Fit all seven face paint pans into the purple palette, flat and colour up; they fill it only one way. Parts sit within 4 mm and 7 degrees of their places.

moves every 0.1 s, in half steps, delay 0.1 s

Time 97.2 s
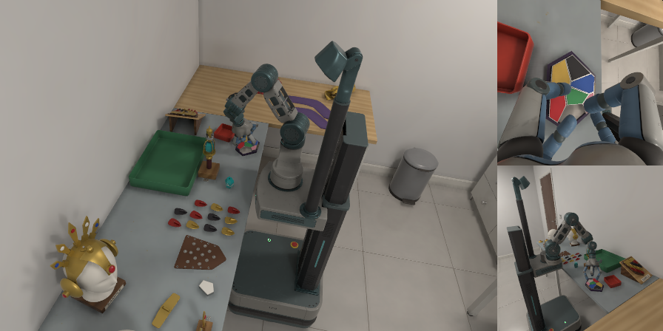C541 R518801645535589531562503421057t500465657i521500625m500541657r479500625e527687603

R465472408501512525500
R465480400498512530500
R466484399497512532500
R469488403496512535500
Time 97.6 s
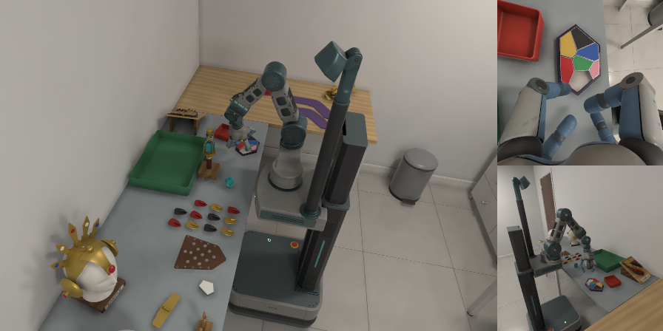C541 R510796625520594529553515417057t500465657i521500625m500541657r479500625e536679593

R471490406494512537500e565486466
R476492411490510538500e567490472
R481494412488510537500e561490474
R477496415488510537500e555494474
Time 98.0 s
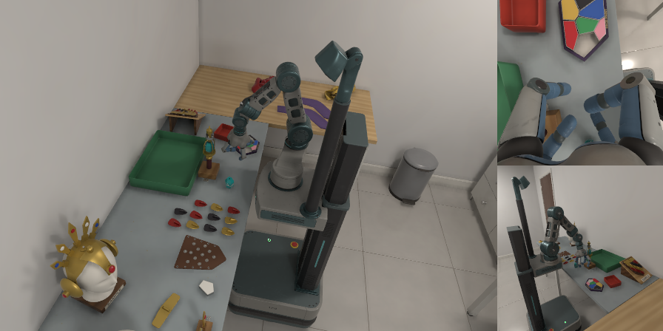C541 R504794606496597525541524412057t500465657i521500625m500541657r479500625e549675586

R477496415487510535500e547498474
R477496409485510527500e528498475
R473496402483512520500e508500477
R472498396482514511500e493502477
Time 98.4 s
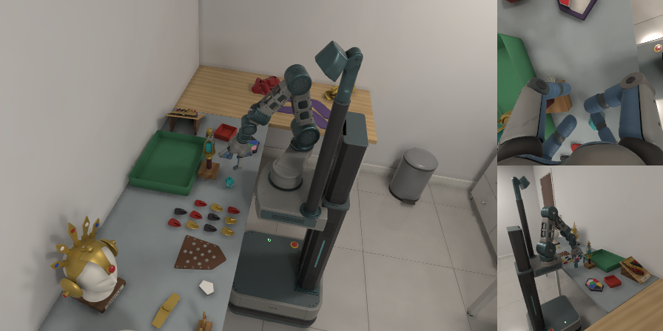C541 R499793587477596517529523407057t500465657i521500625m500541657r479500625e558674580

R473498393483516507500e482504482
R475498393483514505500e470500490
R475498393481514506500e460498493
R477500394480514504500e454498491
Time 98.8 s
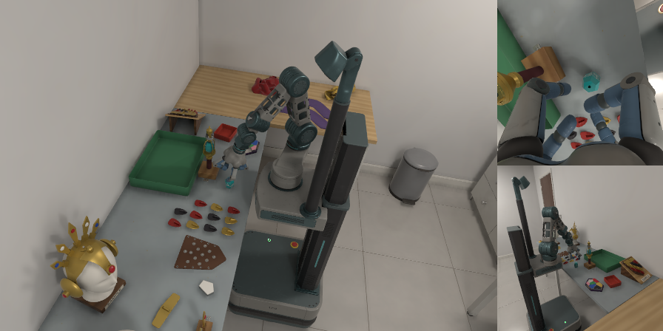C541 R493792564472596508517513402057t500465657i521500625m500541657r479500625e554674576

R477500392480516504500e451502483
R477500392482516501500e452504477
R481502391481514499500e450506471
R481502393481514499500e444506466
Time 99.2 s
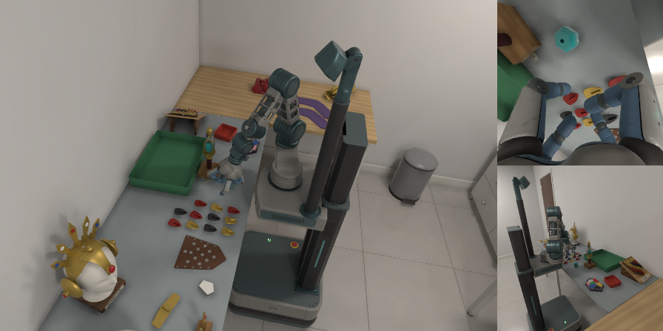C541 R488792541471596499506500400057t500465657i521500625m500541657r479500625e544675572

R481502391481516499500e443506461
R483504390482516497500e441506455
R483504390484514496500e441508448
R485504392484514496500e444508443
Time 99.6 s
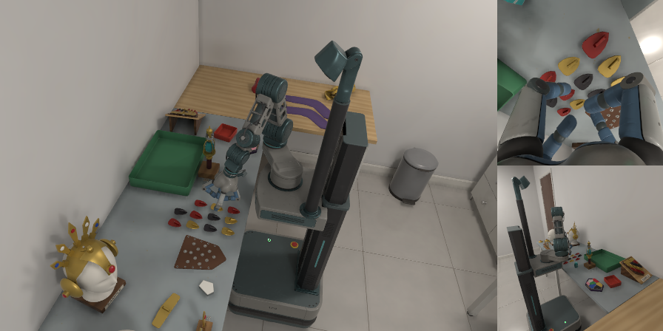C541 R485793518472595490494488401057t500465657i521500625m500541657r479500625e532676564

R485504392486514496500e446506437
R488504389490516493500e450512427
R488506387495516489500
R488506389502516487500
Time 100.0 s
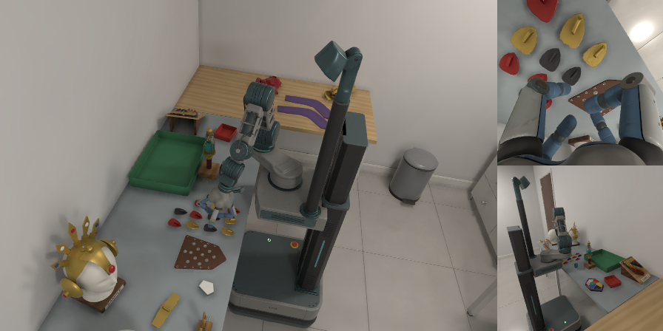C541 R482794494475596485482480404057t500465657i521500625m500541657r479500625e520678550

R488506389510516485500
R492508386514518483500
R494512385517518487500
R495514389516518491500
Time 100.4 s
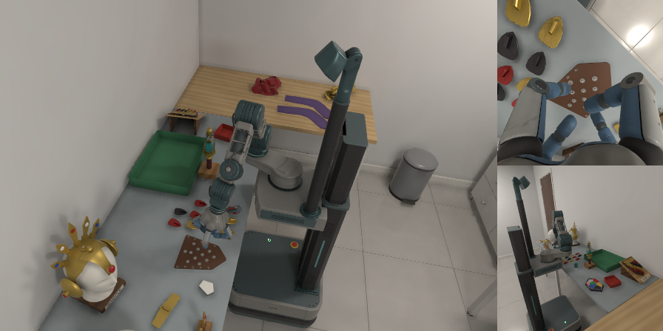C541 R480796471485599496468491406057t500465657i521500625m500541657r479500625e511686530

R497514388513518496500
R499516390511518501500
R502520393507516504500
R506522407504514505500e503552412
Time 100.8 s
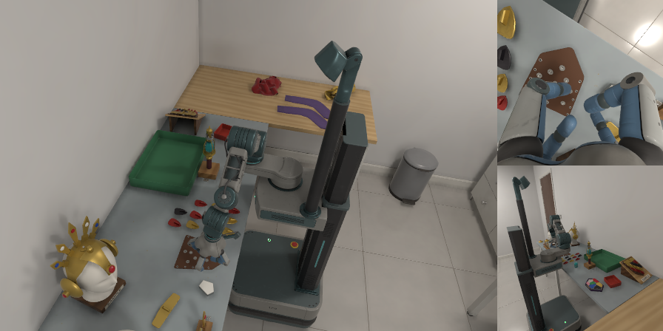C541 R480799448488599508455502411057t500465657i521500625m500541657r479500625e506697505

R507524423500512506500e508550433
R505526444498510507500e509540452
R502526464497506505500e505526467
R501518483
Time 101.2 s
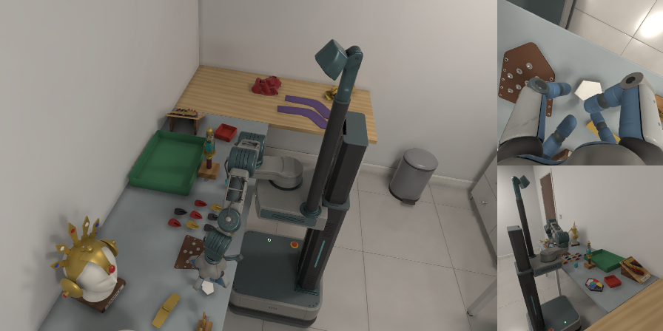C541 R481805433485598510448501415057t500465657i521500625m500541657r479500625e507707489

R500504494
R500500500498500501500
R500500500
hold
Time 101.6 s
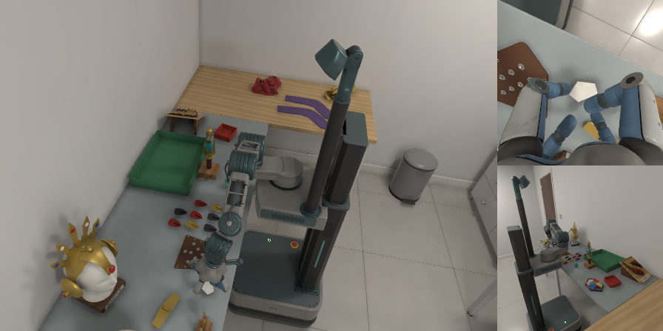C541 R481806431485598510447500415057t500465657i521500625m500541657r479500625e507709487

Rt500496500m500498500
hold
Rm500498500
hold
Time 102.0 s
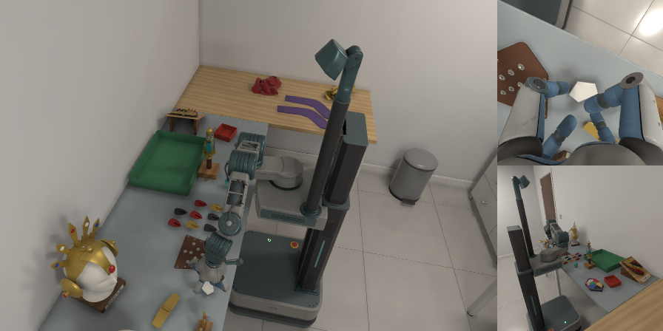C541 R481806432485598509447500415059t500461657i521500625m500540657r479500625e507709487

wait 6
R502512499
R502524499
R502530499
R500526500
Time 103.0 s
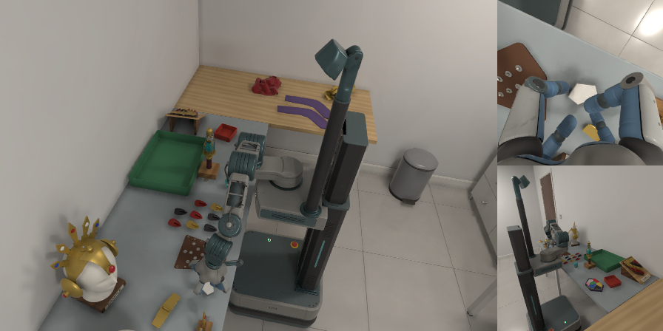C541 R481809432485598510447500415059t500461657i521500625m500539657r479500625e507710486

R501520502e500518500
R500512500
R500506500
R500500500
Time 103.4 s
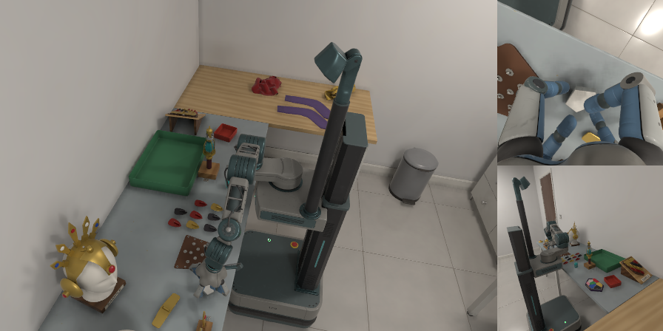C541 R481813432485598509447500415059t500461657i521500625m500539657r479500625e507714486

hold
hold
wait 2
Rt500510500m500490500
hold
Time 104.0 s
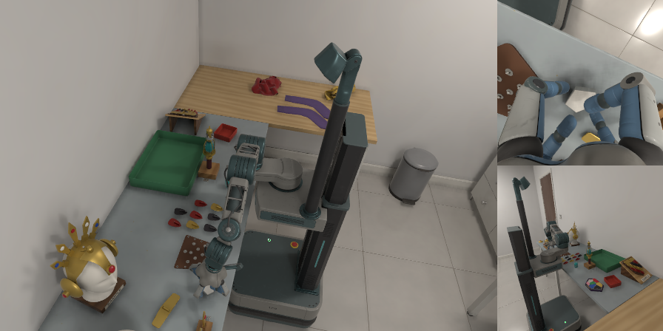C541 R481813432485598509447500415058t500462657i521500625m500539657r479500625e507714486

Rt500508500m500491500
Rm500496500
Rt500502500m500497500
Rt500503500m500496500
Rt500504500m500494499
Rt500504499m500493499
Rt500505498m500492498
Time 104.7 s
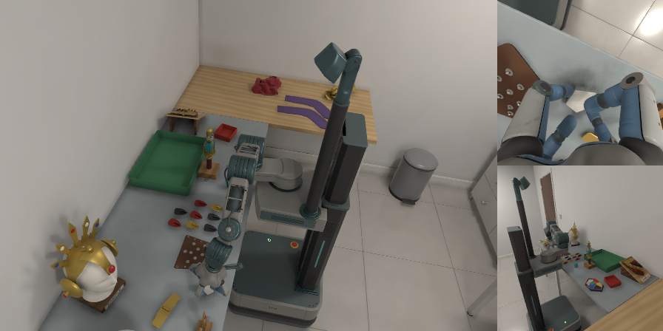C541 R481813432485598509447500415039t500471658i521500625m500529659r479500625e507713486

Rm500492497
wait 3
R500482500
R501462504
R498448521498494501500
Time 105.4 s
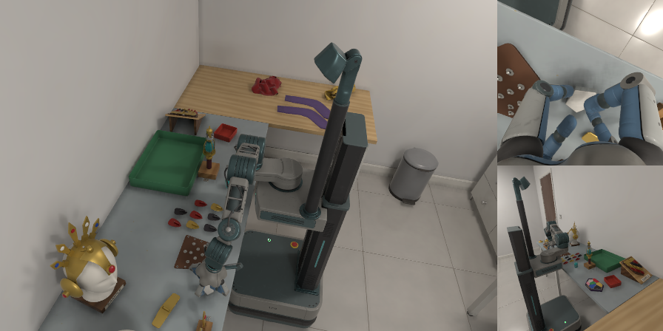C541 R481812432485598509447500415038t500471658i521500625m500529658r479500625e507713486

R495446545498490501500
R492450573494486500500
R494460593492482500500
R496470607488482501500
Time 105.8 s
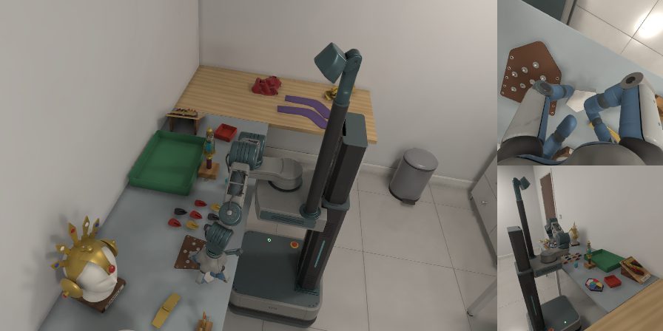C541 R480802440484599506453498412038t500471658i521500625m500529658r479500625e507703497

R498476609487482504500
R501482610487482506500
R503484610487480506500
R503488612488482508500
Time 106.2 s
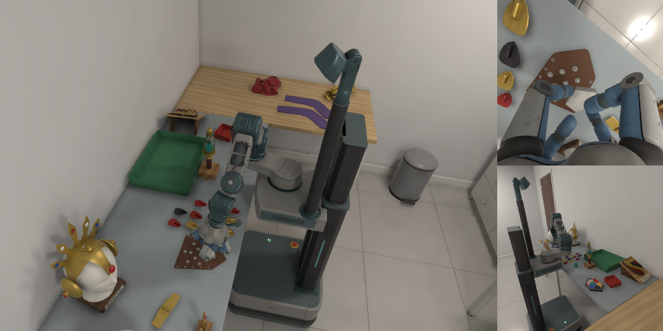C541 R480796462481598494466487407038t500471658i521500625m500529658r479500625e511690522

R506490613488482510500
R507492610495482510500
R509492610501484510500
R509494608509484508500
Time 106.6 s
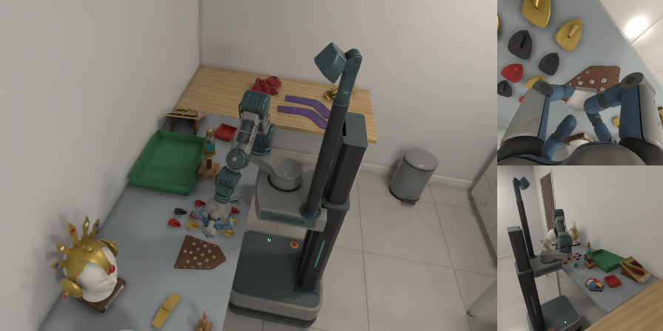C541 R480794486476595483480477405038t500471658i521500625m500529658r479500625e517681544

R511496609514484506500e537480562
R511496609516486504500
R515496608516486504500
R514498606516484504500
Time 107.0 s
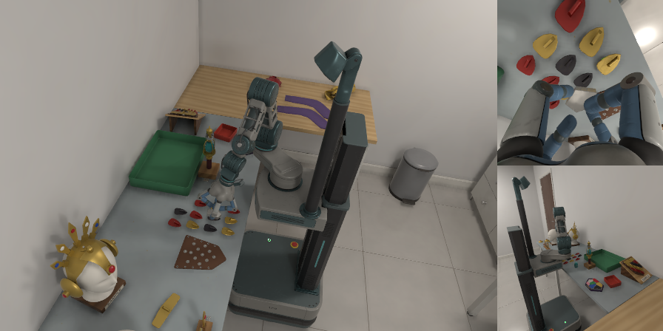C541 R483793509472595486493484402038t500471658i521500625m500529658r479500625e524676558

R514500606518484503500
R517500608518486503500e546494549
R517500608519486501500e557498544
R521500606519486501500e559500539
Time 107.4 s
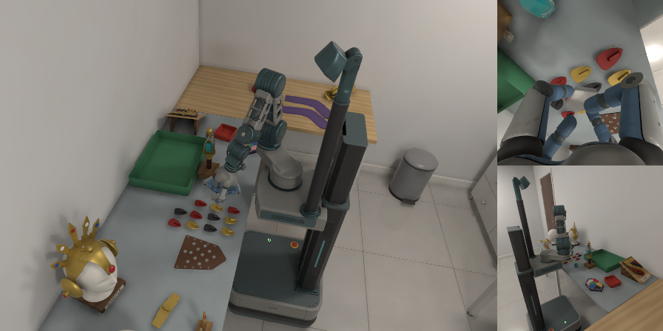C541 R485793532471595494505495400038t500471658i521500625m500529658r479500625e532673570

R520502605518484499500e557500531
R520502605518484499500e555500524
R523502606518486497500e551500518
R523504606520486496500e546502514
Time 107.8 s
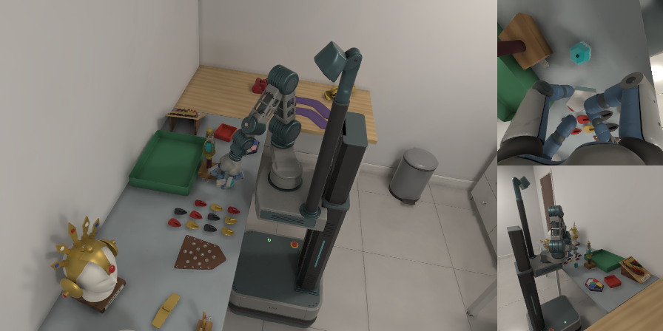C541 R490793554471596503516508402038t500471658i521500625m500529658r479500625e544673577

R523504606519486494500e543504510
R525504605517484493500e538504508
R526506605512484490500e530502510
R528508604505484488500e522504519
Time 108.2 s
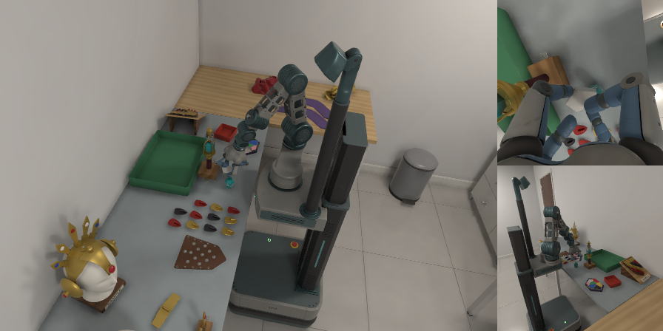C541 R495794577474596512527519406038t500471658i521500625m500529658r479500625e554674580

R526508605499482488500e515506529
R529508606492482488500e511510536
R531510608488482489500e507514544
R535512606485480492500
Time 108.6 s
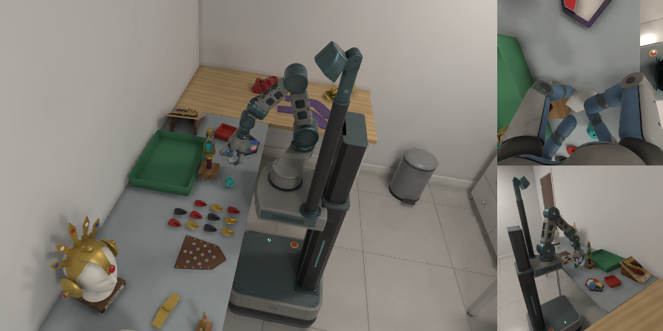C541 R501796599481598509540516410038t500471658i521500625m500529658r479500625e557675585

R535514604486480496500
R536518602487482498500
R538520595489482499500
R535522584492484500500
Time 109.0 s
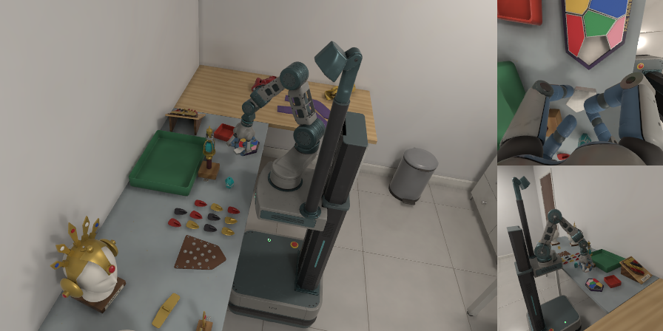C541 R508799621485599496553504415038t500471658i521500625m500529658r479500625e557679598

R530524568494488502500
R523528550498490501500
R516528533500492500500e505532524
R506518515e508528506
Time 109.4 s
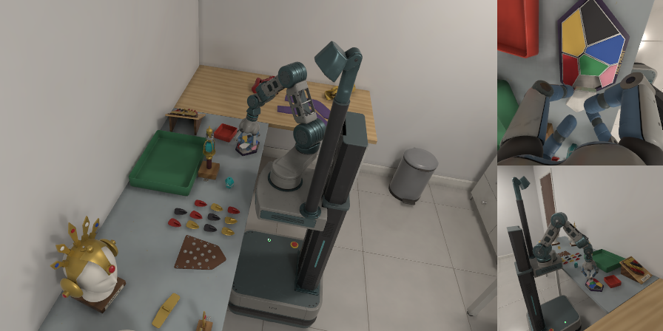C541 R515804635486598489561500421038t500471658i521500625m500529658r479500625e557685610

Re504512499
hold
hold
hold
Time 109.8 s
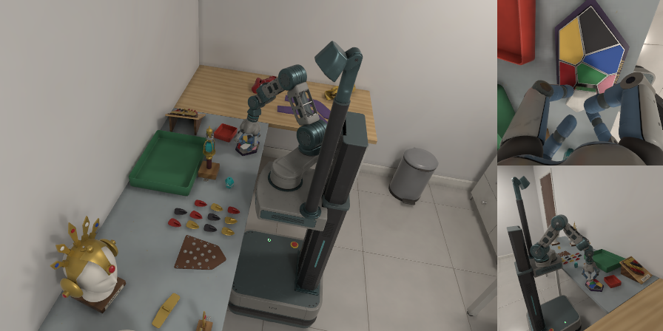C541 R515806637486598489562500422038t500471658i521500625m500529658r479500625e558688611

R500498500
hold
hold
R502502501502498499500e510516491
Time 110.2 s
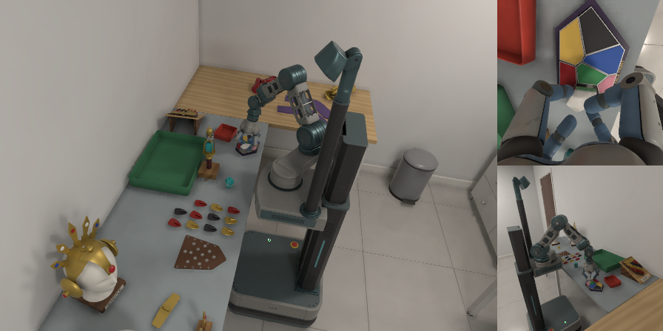C541 R516806637486598489562500422038t500471658i521500625m500529658r479500625e558688611

R502504501506496498500
R502504499
R498502499502498499500
hold
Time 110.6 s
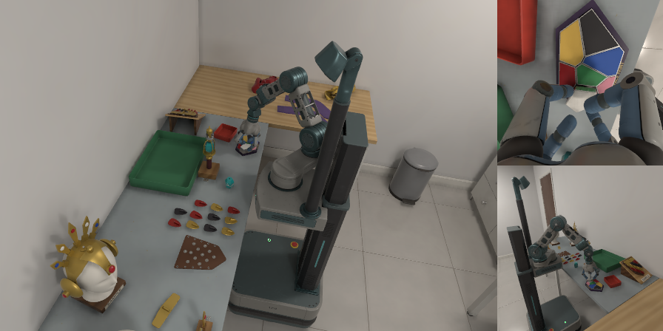C541 R516807638487599491564502423038t500471658i521500625m500529658r479500625e559689609

hold
hold
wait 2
R502500499
Re508514493
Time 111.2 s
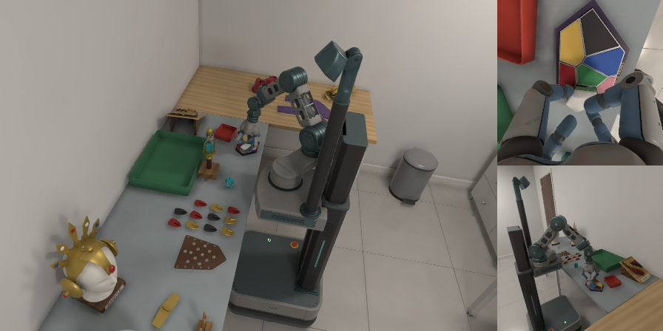C541 R516807638487599491564502423038t500471658i521500625m500529658r479500625e559689609

Re508514493
hold
R500500500
hold
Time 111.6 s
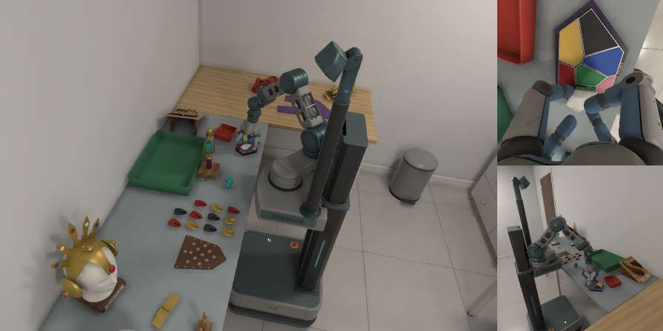C541 R516807638487599491564502423038t500471658i521500625m500529658r479500625e560691608

hold
Rt500491500m500511500
Rt500486499m500509499
Rt500484499m500509499
Rt500497500m500511500
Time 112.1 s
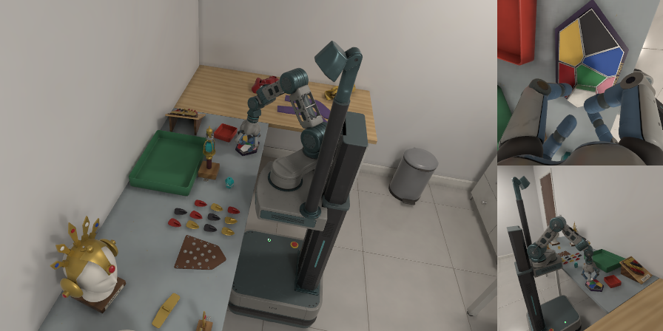C541 R516807638487599491564502423052t500464658i521500625m500535658r479500625e560691608

Rt500505500
Rt500508500m500506500
Rt500505500m500502500
hold
